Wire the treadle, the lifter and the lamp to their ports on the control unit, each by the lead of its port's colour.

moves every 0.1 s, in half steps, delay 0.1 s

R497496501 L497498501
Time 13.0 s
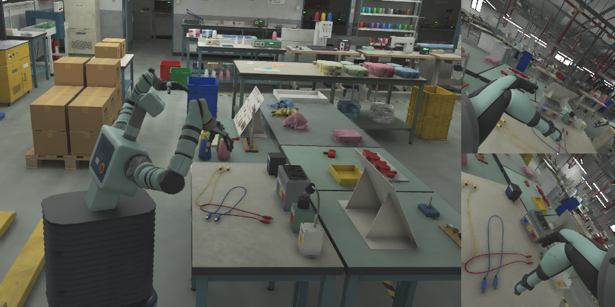C520 R497653679500600500588500547081t513490603i518589604m503590605e457666626 L445623794547523415412501452081t513510603i518411604m503411605e373660869

R496492500 L496494500
R494482499e496486498 L495482497e488484496
R493472496501500498500e489472495 L493470496501500498500e479468494
R491462495e484458492 L488460496e474458494
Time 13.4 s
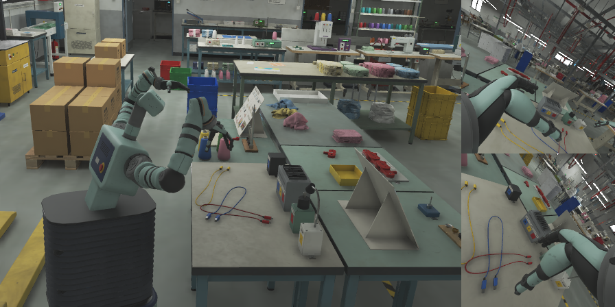C520 R497651679500600500588500547081t513490603i518589604m503590605e457665627 L445620794547523415412502452081t513510603i518411604m503411605e372658869

R490454497e486448493 L490456497e475454492
R494446499e487442495 L494448499e482448491
R497448501501500498500e488442496 L499448502500500500500e487450491
R499452502e485444495 L502454501e484452492
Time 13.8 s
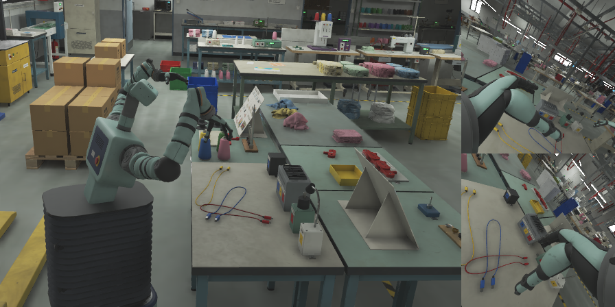C520 R496640679501600500588499547081t513490603i518589604m503590605e453654625 L443610793547523415412503452081t513510603i518411604m503411605e366647867

R500456500e485446495 L498458499e484454492
R498458499e487448495 L497458501e488458494
R496458500e487448495 L497460501e488458494
R497458501e487448495 L497460501e488458494
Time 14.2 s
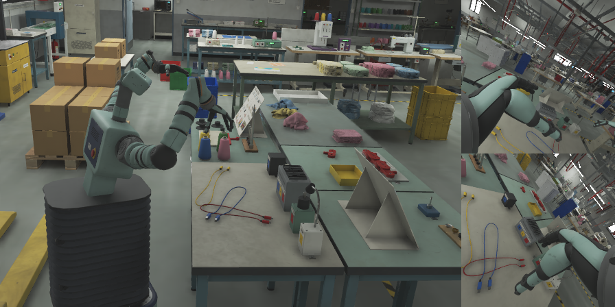C520 R496631679501600501588499547081t513490603i518589604m503590605e450642624 L443600793547523415412503453081t513510603i518411604m503411605e363636865

R497460501e487448495 L497462501e488458494
R497460501e487448495 L498460499e489456495
R497456501e487446495 L500458500e490456493
R498456499e486444497 L499458502e492456494
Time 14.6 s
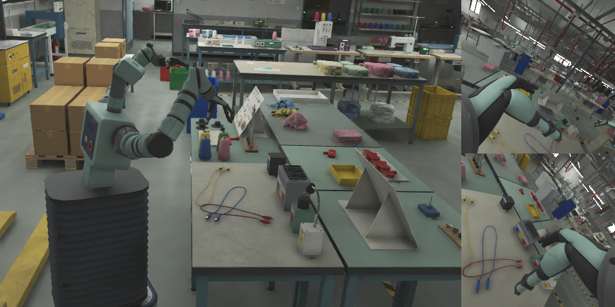C520 R496622679501600501588499547081t513490603i518589604m503590605e447630622 L443592793547523415412503452081t513510603i518411604m503411605e360627863

R500458500e487446498 L499456502e492458494
R499458502500500500500e489448499 L499458502e494460495
R497460501e489450499 L499460502e494462495
R497464501e490454497 L499464502e494464495
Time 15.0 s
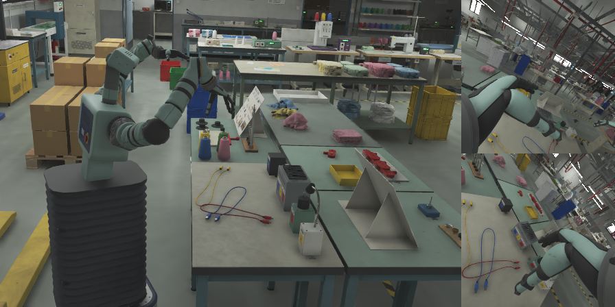C520 R496613679501600501588499547081t513490603i518589604m503590605e444618622 L444583794547523415412503452081t513510603i518411604m503411605e358617862

R497462501500500500500e490454497 L498464499e494464495
R498460499e491452500 L498462499e496462495
R500462500e491452500 L499464502e496464495
R499464502e492452498 L501464503e496464495
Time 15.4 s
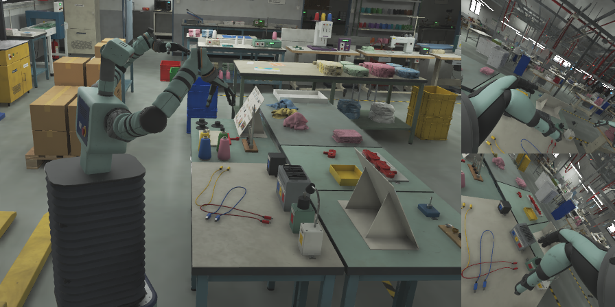C520 R496605679500600500588500547081t513490603i518589604m503590605e442608621 L444575794547523415412503452081t513510603i518411604m503411605e356608860

R499466502500500500500e490452497 L501468503499500502500e493462496
R499474502e491458495 L499474502e490466497
R500484500e495474497 L499484502e496480498
R498492499500500500500e500492500
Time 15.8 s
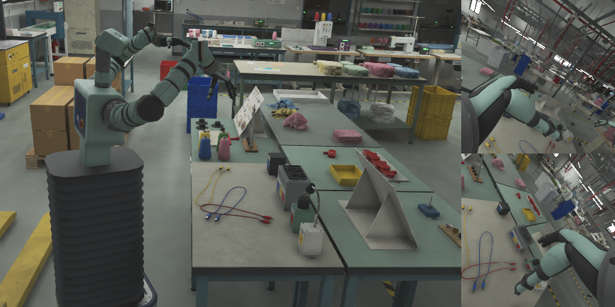C520 R497599679500600500588500547081t513490603i518589604m503590605e440598620 L445569794547523415412502452081t513510603i518411604m503411605e355600859

hold
R499496502
hold
hold
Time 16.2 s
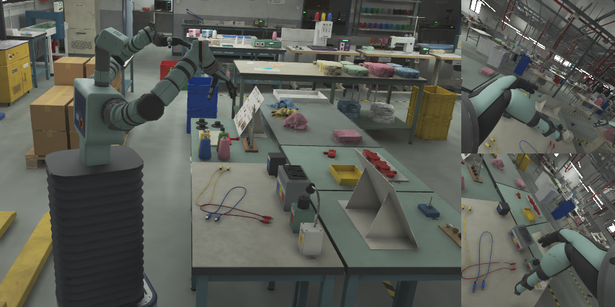C520 R497600679500600500588500547081t513490603i518589604m503590605e440597620 L445569794547523415412501452081t513510603i518411604m503411605e355600859

L497518501504498502500t500497501i500503501m500503500
L503544504509494505500t500492501i500509501m500509500
L510570507516492508500t500488501i500511501m500512500
L514594507521490511500t500488500i500512500m500512500
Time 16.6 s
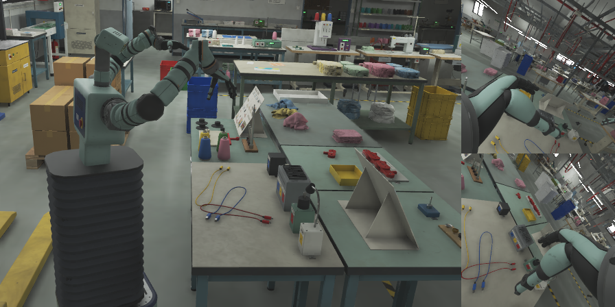C520 R497599679500600500588500547081t513490603i518589604m503590605e440597620 L446576795549528417414502450077t513506605i518417606m503416605e354600860

L516608508523488512500t500489500i500510500m500512500
L515614510525486513500t500489500i500511500m500512500
L516614508525486513500t500487500i500511500m500512500
L518614509525488513500t500488500i500511500m500512500
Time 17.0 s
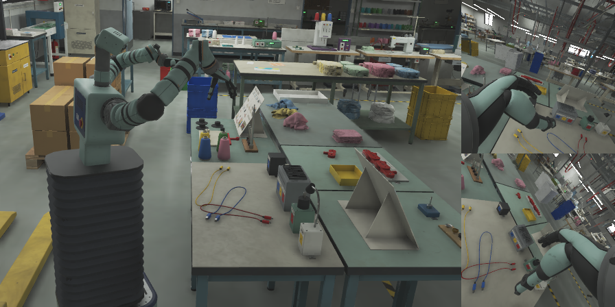C520 R497599679500600500588500547081t513490603i518589604m503590605e440597620 L450602798552547429418503442049t513492605i518430606m503430605e354605861

L518616509525488513500t500489500i500510500m500505500
L518616509525486513500t500497500i500506500m500505500
L518614509525486513500t500497500i500504500m500504500
L516614508525488513500t500495499i500505499m500503499
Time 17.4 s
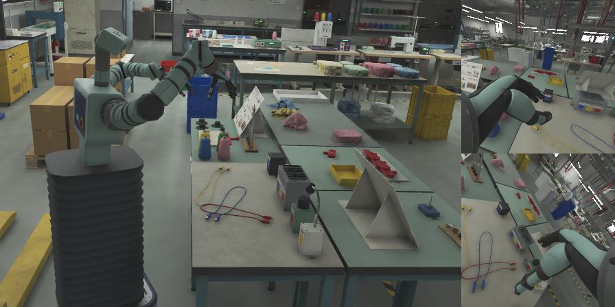C520 R497599679500600500588500547081t513490603i518589604m503590605e440597620 L455629800553564444424507436029t513482605i518441606m504439605e361613861

L517614506525488513500t502479494i500514496m500508498
L519616507525486513500t500496499i500503499m500502499
L518616509525486513500t500503501i500496501m500500501
L518616509525486513500m500497501e546560476
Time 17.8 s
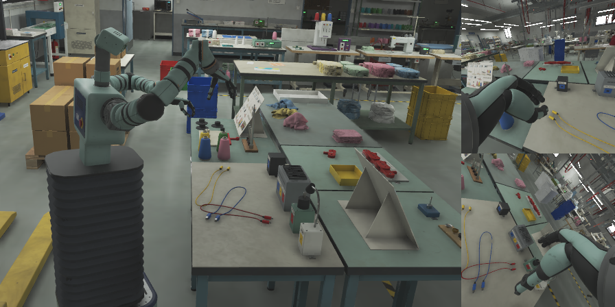C520 R497599679500600500588500547081t513490603i518589604m503590605e440597620 L460657803550578463429512430011t514470602i518449604m504445604e371627859

L518616509525486513500e546560472
L519616507525486513500e544564466
L519610507525488513500e539564464
L516598508521490511500e532556463
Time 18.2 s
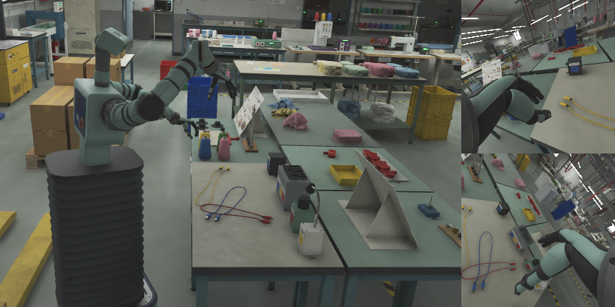C520 R497599679500600500588500547081t513490603i518589604m503590605e440597620 L464684805545588483435519426024t513479605i518442606m504442605e381641853

L511578505516490508500e524544470
L506552505511494505500e517528475
L501524503505498503500
hold
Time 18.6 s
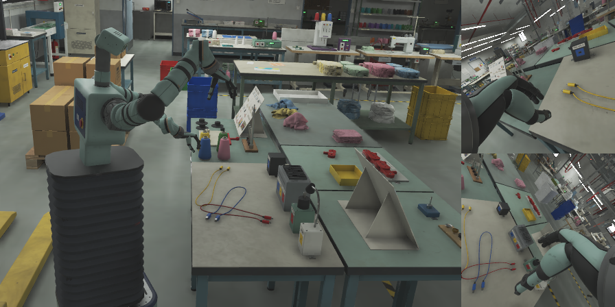C520 R497599679500600500588500547081t513490603i518589604m503590605e440597620 L467699806540592496438524425024t513479605i518442606m504442605e386651847

hold
hold
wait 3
L496494503
hold
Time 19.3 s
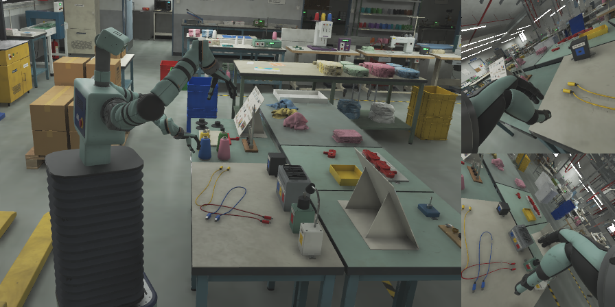C520 R497599679500600500588500547081t513490603i518589604m503590605e440597620 L467700806540592496438524425024t513479605i518442606m504442605e386651846

hold
hold
R498498499
R506510496502500501500
R517532493506498501500
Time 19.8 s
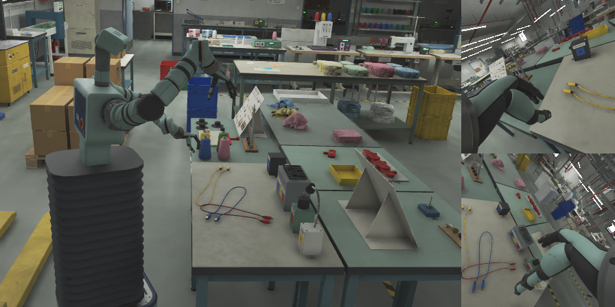C520 R497599679500600500588500547081t513490603i518589604m503590605e440597620 L467699807540592496438524425024t513479605i518442606m504442605e386651846

R531558491513496500500e505548485
R542586497518494500500e511570483
R548612511521488499500e519586489
R547634535521482497500e522604496
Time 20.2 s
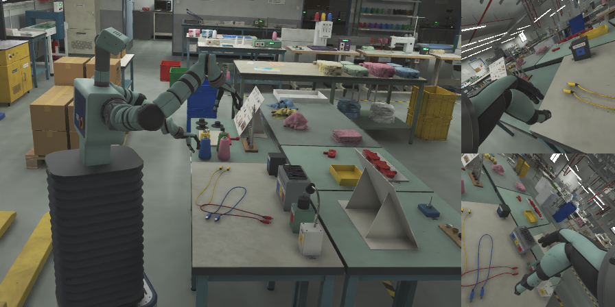C520 R504613678499600509587497549081t513490603i518589604m503590605e441607617 L467699807540592496438524425024t513479605i518442606m504442605e386651846

R540646567523476494500e529614510 Le500502500
R523650604523468489500e536620527
R502644638522460484500e537618541
R479632660520454479500e540614558
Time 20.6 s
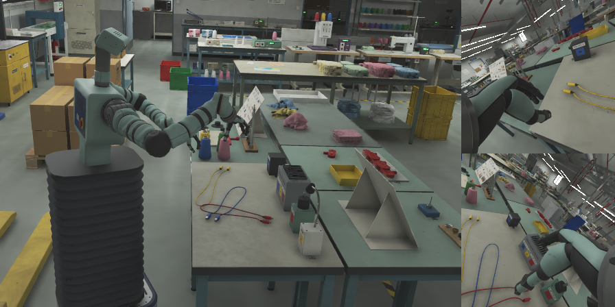C520 R514645693498597525576485563081t513490603i518589604m503590605e447631619 L467699807540592496438524425024t513479605i518442606m504442605e386651846

R461612669514450473500e540606572
R447588666509450469500e537590582
R439566651508454466500e528572577
R438542621507462470500e522552567
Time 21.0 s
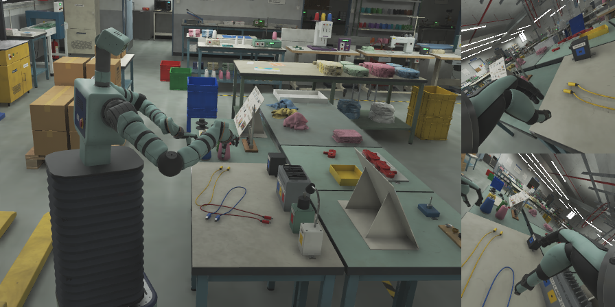C520 R507671729504593536544466583081t513490603i518589604m503590605e456653635 L467699807540592496438524425024t513479605i518442606m504442605e386651846

R451522583503472477500e515534550
R471508544502484487500e508516529
hold
hold
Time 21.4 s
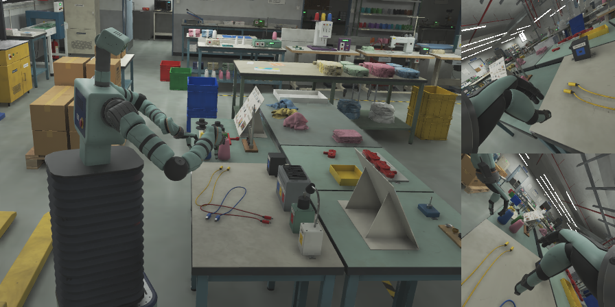C520 R497678749512591540519458589081t513490603i518589604m503590605e459661645 L467699807540592496438524425024t513479605i518442606m504442605e386651846

R498498499
hold
B500500499
B501501494
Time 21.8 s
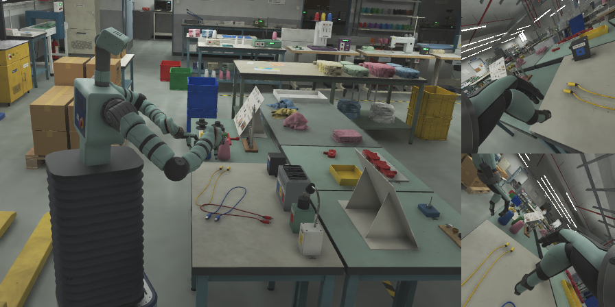C520 R497678749512591541518458589081t513490603i518589604m503590605e459661645 L467699807540592496438524425024t513479605i518442606m504442605e386651846

B502501485
B503502477
B504503469
B505504461
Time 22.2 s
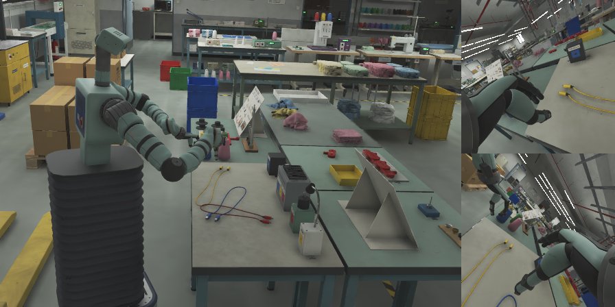C520 R498678744513591540522458588081t513490603i518589604m503590605e456661642 L470699803540592494435524428024t513479605i518442606m504442605e391651846

B506504454
B507505447
B508506441
B509506435
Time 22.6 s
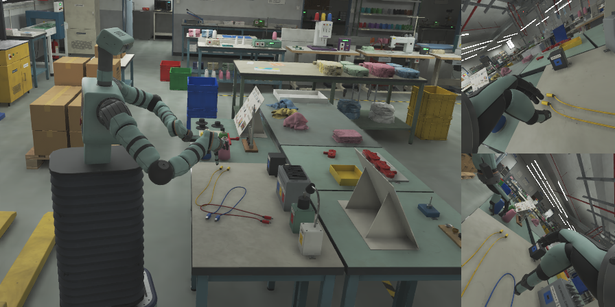C520 R500678729519591538534458584081t513490603i518589604m503590605e444661633 L481699791539592489425524438024t513479605i518442606m504442605e409651844

B510506430
B510506427
B510507424
B511507422
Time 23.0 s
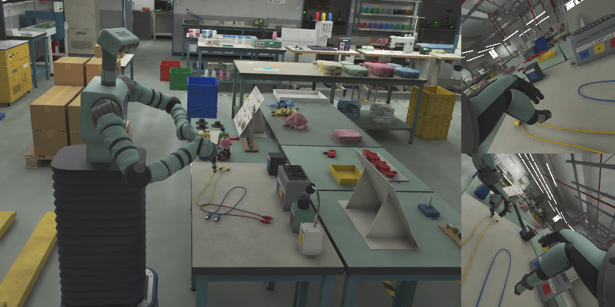C520 R500678704526591533551458575081t513490603i518589604m503590605e425661623 L495699769535592481414524455024t513479605i518442606m504442605e435651837

B511507420
B511507420
B511507420
B511507421
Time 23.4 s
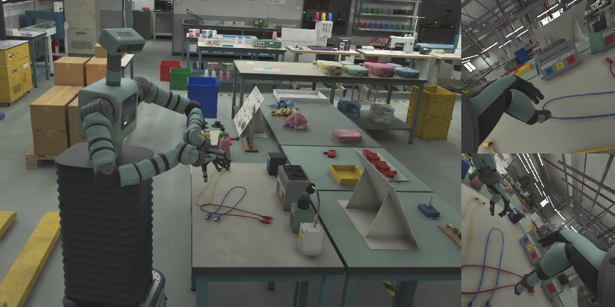C520 R493678677534591525568458560081t513490603i518589604m503590605e400661617 L504699741529592473405524478024t513479605i518442606m504442605e463651821

B511507424
B510507427
B509506431
B509506436
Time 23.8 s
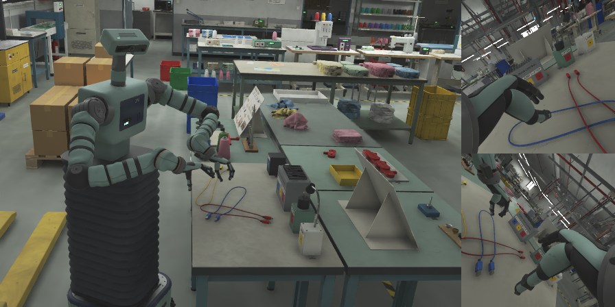C520 R480678653539591517580458542081t513490603i518589604m503590605e376661617 L506699713522592467403524501024t513479605i518442606m504442605e485651800

R497496501 B508505441
B507505447
B506504454
B505504462
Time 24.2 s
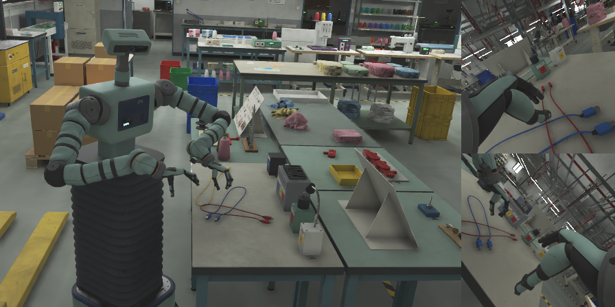C520 R466678637541591509587458526081t513490603i518589604m503590605e357661620 L503699691516592463405524519024t513479605i518442606m504442605e499651781

B504503470
B503502478
B502501486
B501501494
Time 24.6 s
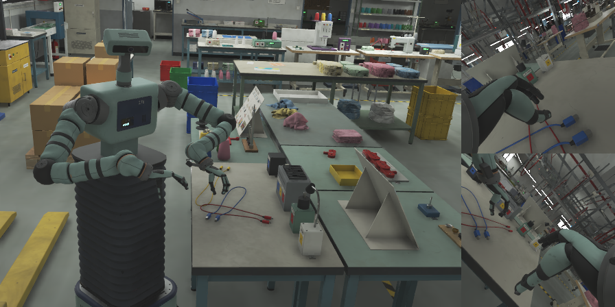C520 R458678630542591505589458518081t513490603i518589604m503590605e348661624 L500699680512592462407524528024t513479605i518442606m504442605e504651770

hold
hold
L501514498507500504500
L505534491516500508500
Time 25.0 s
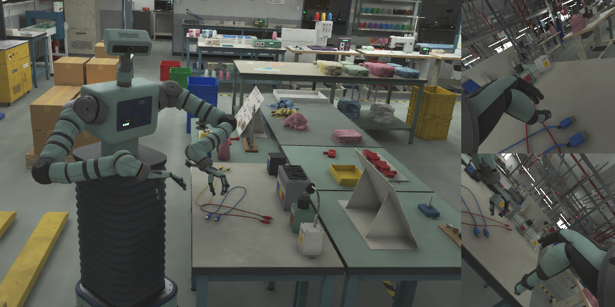C520 R457678629542591505589458517081t513490603i518589604m503590605e347661624 L499699679511592462407524529024t513479605i518442606m504442605e505651768

L505552485524500515500
L507566481531500518500e486502452
L506572483529500515500e483506453
L504568488521500511500e480516460
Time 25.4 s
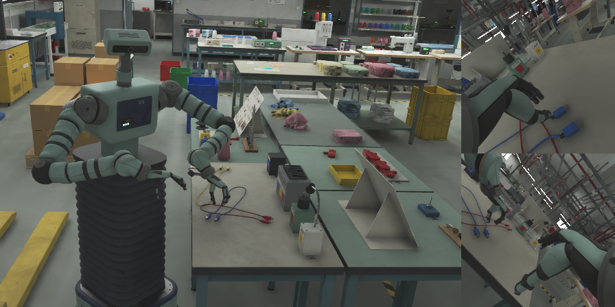C520 R457678629542591505589458517081t513490603i518589604m503590605e347661624 L500711676502598479406509532024t513479605i518442606m504442605e503652761

L502554496e482520477
L501534503503500504500
L498516504
hold
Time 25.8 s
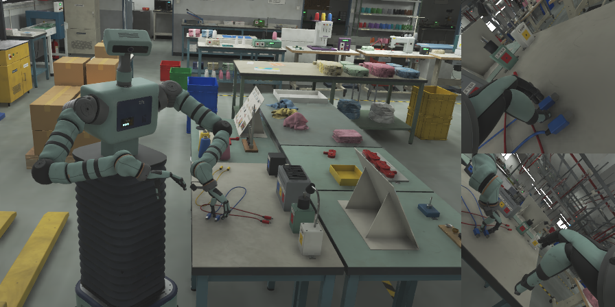C520 R457678629542591505589458517081t513490603i518589604m503590605e347661624 L501724674496599489405500532024t513479605i518442606m504442605e499656756

L498504504t500501500
Lm500500501
Lt500497500i500504500m500501501
Lt500495500i500506500m500506501
L500504504m500510501
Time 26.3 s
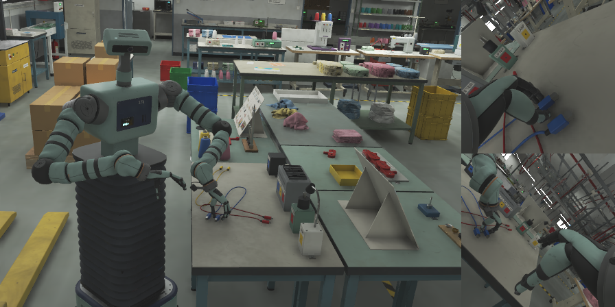C520 R457678629542591505589458517081t513490603i518589604m503590605e347661624 L501724674496599489405500532024t513479605i518443606m504442604e499656755

Lt500495500i500506500
Lt500495500i500505500m500504501
Lm500503501
Lt500498499i500503499m500499500
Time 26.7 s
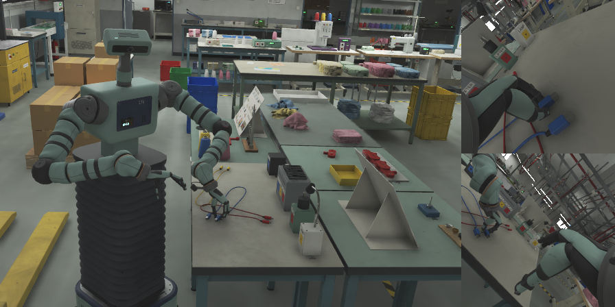C520 R457678629542591505589458517081t513490603i518589604m503590605e347661624 L501724674496599489405500532011t513474605i518450606m504451605e499656756

Lt500493498i500505498m500502500
L497502505t501488496i499508497m500503499
L497484505t501487496i499508497
L501460507497498501500t501487496i499509497m500504499
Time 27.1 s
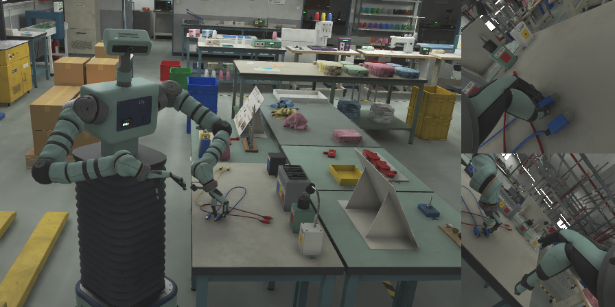C520 R457678629542591505589458517081t513490603i518589604m503590605e347661624 L501724675496599489405500532008t513472604i518451605m504451604e499656756

L507432517492490507500t501490497i500508497m500503499
L517420529486482518500t501492498i500507498e531462545
L526432542480474526500t501490497i500508497e532464561
L532450552476468530500t501489496
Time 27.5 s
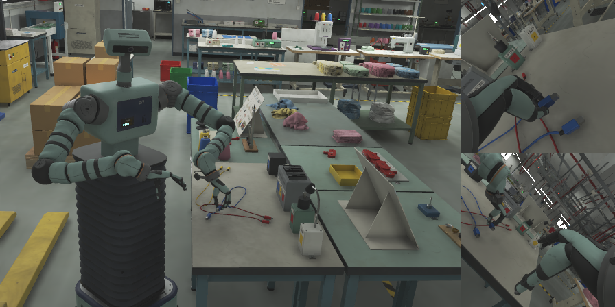C520 R457678629542591505589458517081t513490603i518589604m503590605e347661624 L503712678491598483403495526008t513472604i518451605m504452604e504650762

L533462555474466534500t501486496i499510497m500504499
L533464555476464535500
L533464555476464533500
L531464554475466532500t501488496
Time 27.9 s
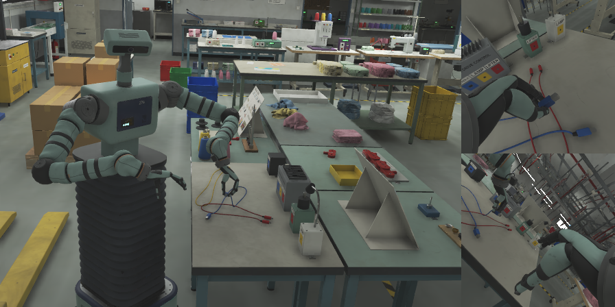C520 R457678629542591505589458517081t513490603i518589604m503590605e347661624 L509703688475588460404474503007t512472604i518451606m503452605e508646780

L529464553474466534500t501490497i499508497
L528464555474466534500m500503499
L528470555475466532500t501490497
L527478552476466533500t501489497
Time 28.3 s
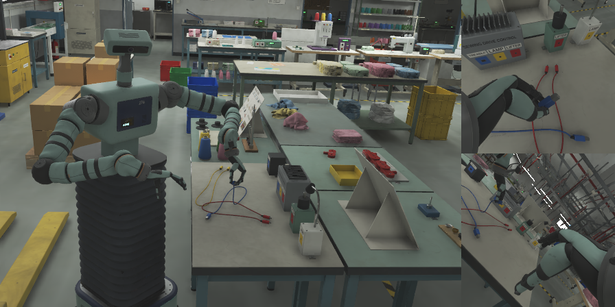C520 R457678629542591505589458517081t513490603i518589604m503590605e347661624 L516694700469570436415449486007t512472605i517452606m503452605e507641798

L527494552476466533500t501491498
L527510552475466532500
L529520553475466532500t501491497i500507498
L527526552474466534500t501492497i500506498
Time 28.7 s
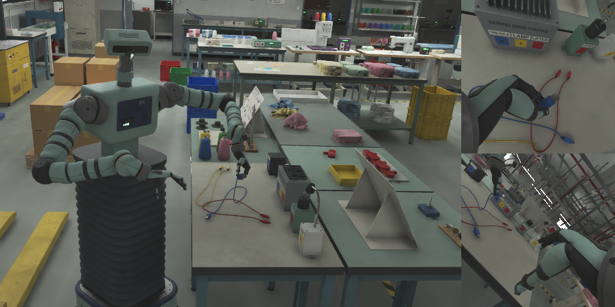C520 R457678629542591505589458517081t513490603i518589604m503590605e347661624 L522692710474548416436427478008t512472605i517452606m503452605e502638812

L526526551474466534500t501493498m500502499
L525526553475466532500
L526526551475464532500t501490498i500507498m500503499
L524526550476464533500t502487496i500509497m501504499
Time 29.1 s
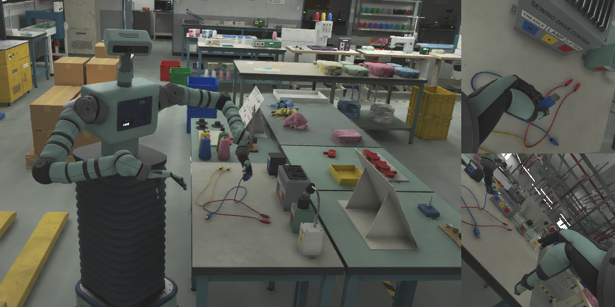C520 R457678629542591505589458517081t513490603i518589604m503590605e347661624 L529698722488525404463409481008t512473605i518452606m503452605e497638822

L524524550476466533500t502485495i499510496
L527530548476468530500t502487496i499509497
L541546539480472526500t501490497i499508497m500503498
L552560531486478520500t501492498i500506498m500503499
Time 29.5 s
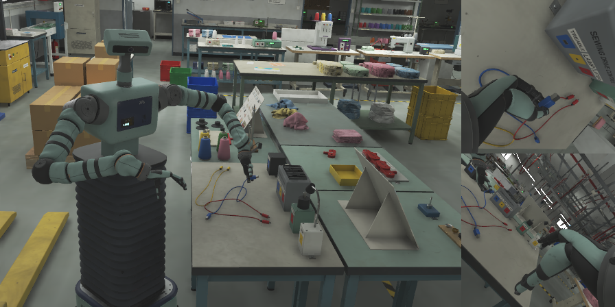C520 R457678629542591505589458517081t513490603i518589604m503590605e347661624 L536704732511506401490401493007t512472605i518452606m504452606e491644828

L546550519491488509500t501493498i500506498m500502499
L537532507496496503500t501494498i500505498
L521512499t501495499i499504499
L505500498
